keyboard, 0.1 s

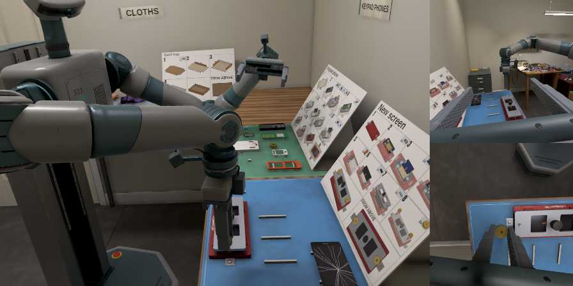R -10 483 560, 0 100 -1, 22 0 97, 27. L 125 263 1029, -22 7 -97, -97 -12 21, 128. Camera 576, -3 42 91, 100 7 0

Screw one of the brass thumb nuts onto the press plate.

R> d2 f2 w11 q7 x10
